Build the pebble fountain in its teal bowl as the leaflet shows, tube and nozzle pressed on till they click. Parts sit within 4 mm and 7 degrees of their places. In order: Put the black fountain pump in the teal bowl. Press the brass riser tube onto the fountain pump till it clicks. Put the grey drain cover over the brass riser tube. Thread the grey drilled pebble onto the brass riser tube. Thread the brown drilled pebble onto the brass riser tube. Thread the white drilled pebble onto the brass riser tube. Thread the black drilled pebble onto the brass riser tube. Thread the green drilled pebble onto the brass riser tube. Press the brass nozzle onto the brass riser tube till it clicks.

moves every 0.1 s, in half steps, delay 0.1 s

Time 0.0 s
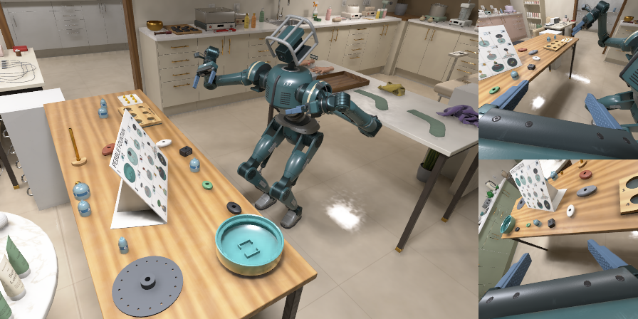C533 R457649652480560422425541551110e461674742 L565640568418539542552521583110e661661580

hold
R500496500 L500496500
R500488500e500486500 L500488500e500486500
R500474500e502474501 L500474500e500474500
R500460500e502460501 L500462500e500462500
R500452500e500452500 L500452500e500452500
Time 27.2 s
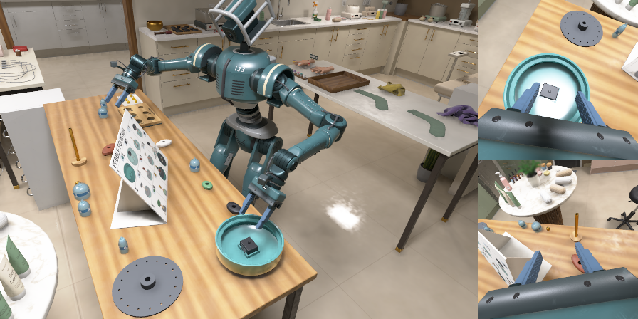C533 R366646562456566439419500558055e391633667 L518669431455579458432500573070e595627508

R428578472506508494500 L484398535495466504500
R428580472505508496500 L484398535495466504500
R428578472505508496500 L487398534495466504500
R429578473505508496500 L487402534496466502500
R432572472505506496500 L486406532496468502500
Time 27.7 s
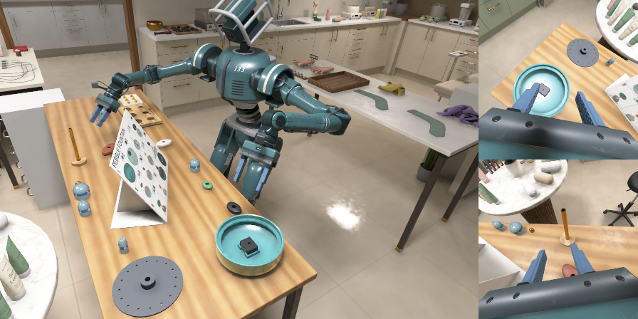C533 R347667555456571446423500564047e391641656 L514642441469576443413501549070e594623507

R437568475505506496500 L487414530496470502500
R453550481504506498500 L491434525498478503500
R470532487503504499500 L493456517499484502500
R486514493 L497478508
R494504498 L499494502
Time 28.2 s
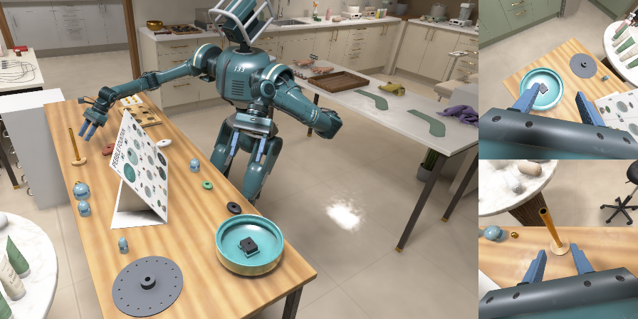C533 R336680551455574450425500566047e392644647 L512626447478574436405500532070e585624502

hold
hold
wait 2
R495508489
R488518478
R480530468501500498500
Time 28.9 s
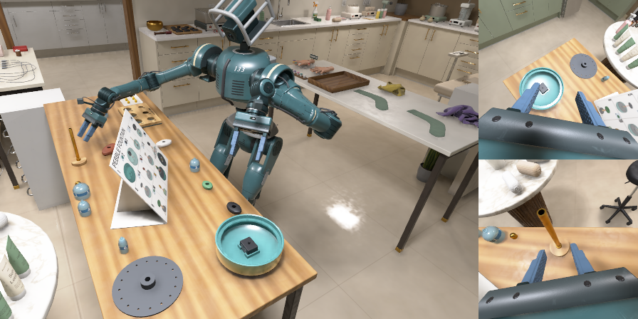C533 R336681550455574450425500567047e392645644 L512626447478574436405500532070e585624502

R474534464
R475534465
R478530471
R483522479
R487516484
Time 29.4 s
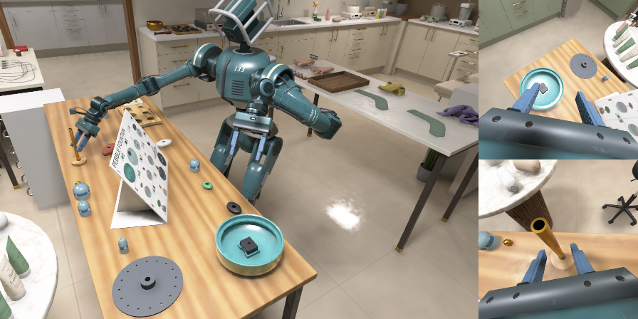C533 R330688542456575450425500566047e394646633 L512626446478574436405500532070e585624502

R494508491
hold
R500500500
R499500502500500500460
R500500500500500500460
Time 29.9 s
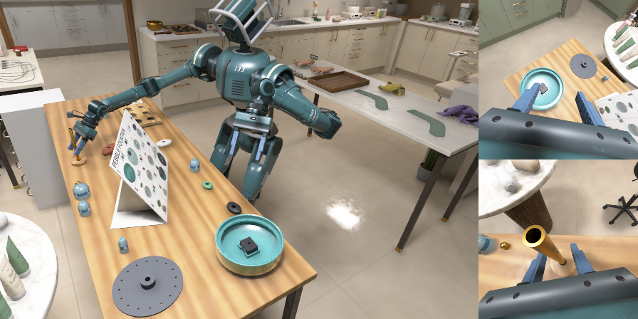C533 R328690540456575450425500566045e394646629 L512626447478574436405500532070e585624502

R500500500500500500460
R500500500500500500464
hold
hold
hold
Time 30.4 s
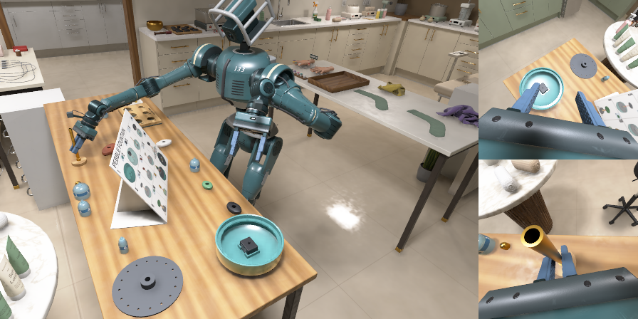C533 R328690540456575450425500567012e394646629 L512626447478574436405500532070e585624502

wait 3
R500476500
R502452501
R510432507
R523428515
R545426530
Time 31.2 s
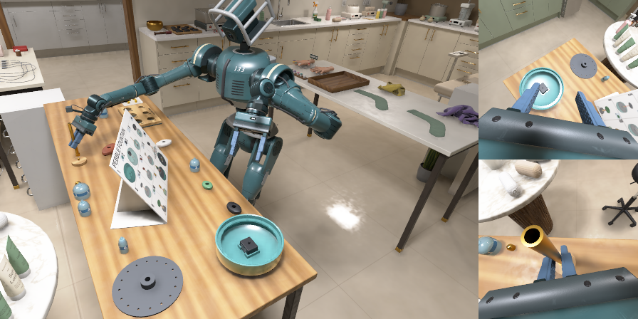C533 R330680541456574450425500567012e392642634 L512626446478574436405500532070e585624502

R564432542
R575438549
R580438550
R583438552
R585440549
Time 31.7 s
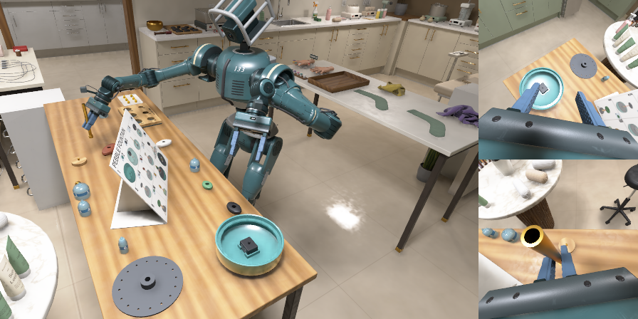C533 R345664551455574450425500567012e390640649 L512626447478574436405500532070e585624502

R589444544e497474548
R594448535
R599454527
R606458517
R608466506
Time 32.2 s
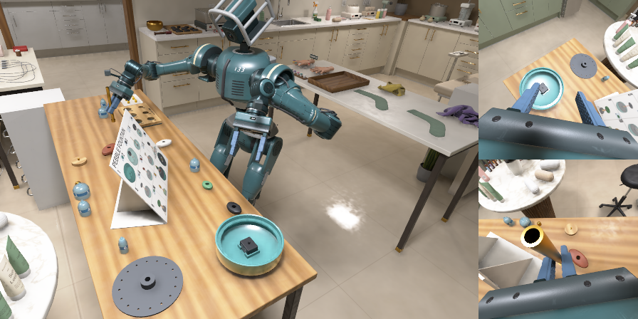C533 R369650561455574450425500567012e389634659 L512626447478574436405500532070e585624502

R612474497
R613482488
R614486479
R612492471e497480407
R611496465e498456405
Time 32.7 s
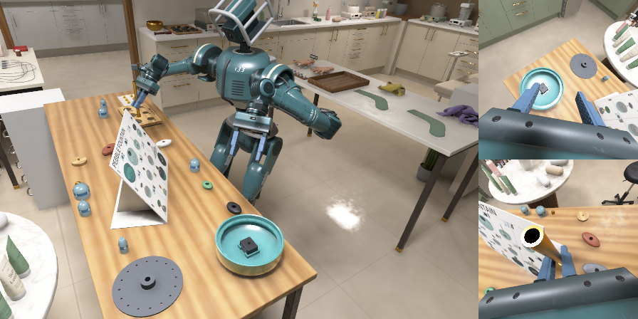C533 R401643560455574450426500567012e388633641 L512626447479574436405500532070e585624502

R607502460e502444403
R606506452e514440395 Le504496501
R596512438e526438391
R584518426e533438399
R562528414499498497500e542444415
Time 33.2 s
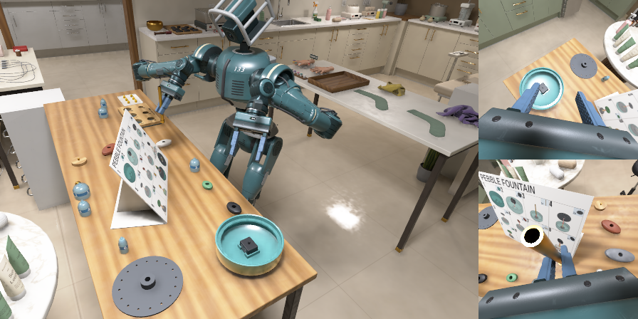C533 R426644549455574450426499567012e391621618 L512626447479574436405500532070e586623502

R539532404e540472428
R515538397e537502440
R494542396
R478542402
R472538412
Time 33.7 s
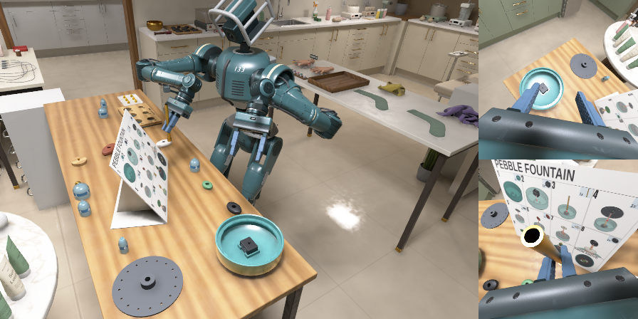C533 R434654521456575451425500567012e403616598 L512626446479574436405500532070e586623502

R475528433
R482520455
R489510476
hold
hold
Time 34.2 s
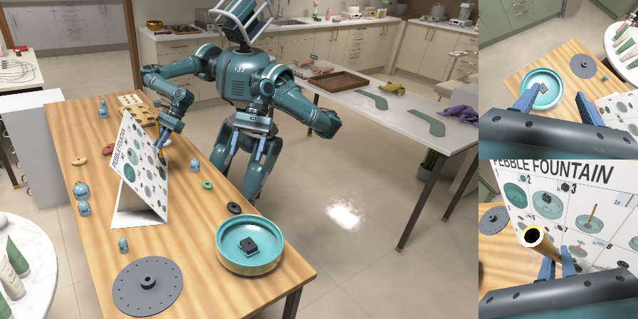C533 R429660508456574450425500566012e406619594 L512626446478574436405500532070e586623502

hold
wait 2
B501503504
B504507510
B508513518
B512519525
